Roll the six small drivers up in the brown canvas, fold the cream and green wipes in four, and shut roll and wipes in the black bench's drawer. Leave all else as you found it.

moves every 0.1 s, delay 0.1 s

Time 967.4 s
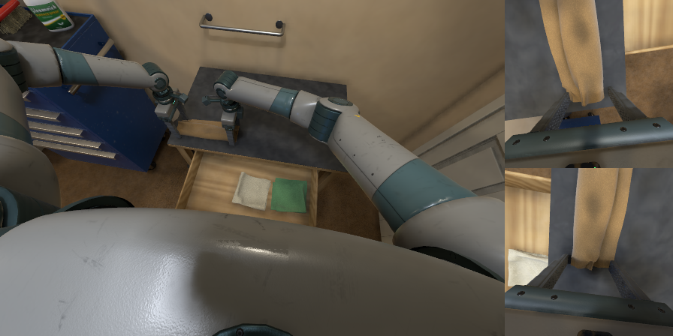C565 R480679373500600500517500599097e551598326 L419680381500600499483499401090e373562330

R501500498500500500494 L501500499500500500495
R500499498 L501500498
L501501498
hold
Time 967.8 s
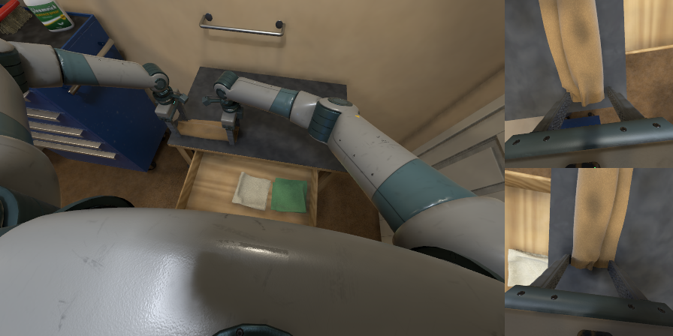C565 R480680372500600500517500599091e551599326 L419680381500600499483499401085e373563330

R501500499500500500495 L500500499500500500495
R501500498 L500500498
R501500498500500500494 L500500498500500500495
hold
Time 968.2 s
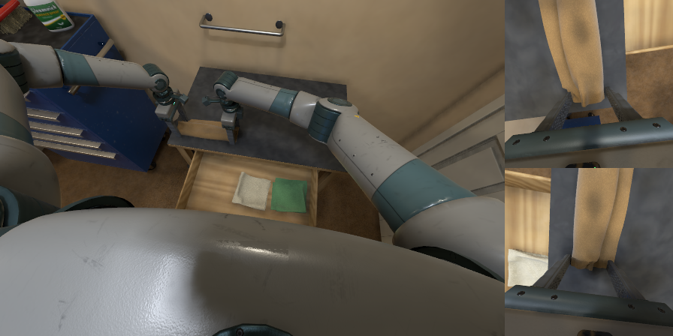C565 R480680372500600500517500599086e550599326 L419680381500600499483499401080e373563330

R501500499
hold
R500501499500500501495 L500500498500500500495
R500500498 L500500497
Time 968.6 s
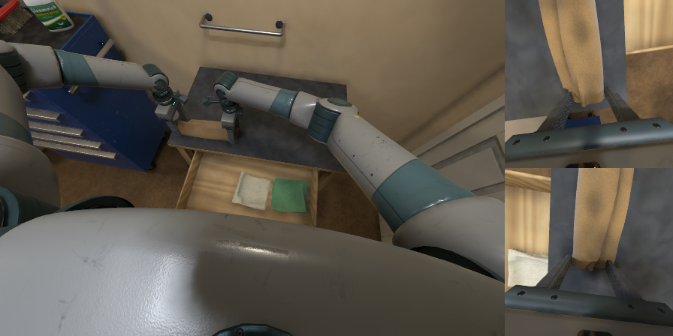C565 R480680372501600500517500599080e550599326 L419680381501600500483500401075e372563330

R501500498500500500495 L500500497500500500495
R501500498
L500500498499500501497
R501501498500500500497
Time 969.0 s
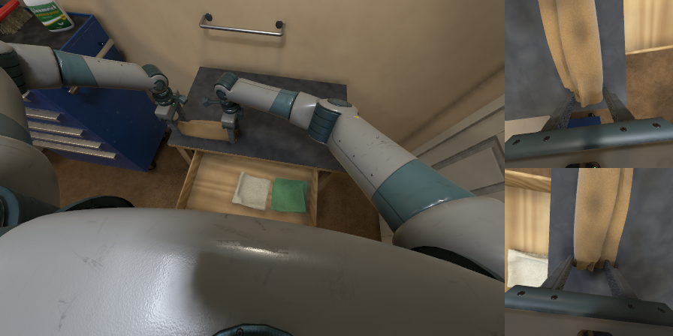C565 R480680372500600500517500599070e550599326 L419680381501600500483500401066e372563329

R501500498 L500501498
hold
R500500498499500500495 L500500498500500500495
L500500497
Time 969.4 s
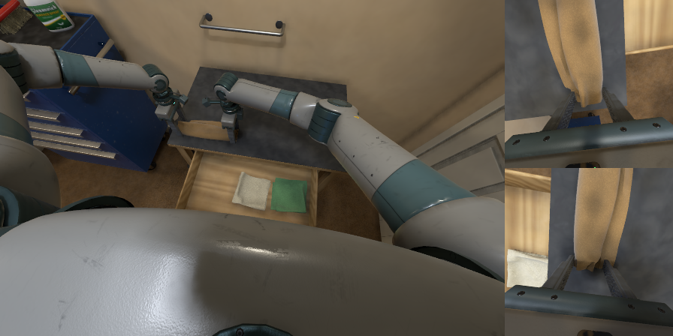C565 R480680372500600501516499599067e550599326 L419680381500600500483500401063e372563330

R500500498500500500496 L500500497499500500497
L500501497
L500501498499500501497
R501500498499500501500
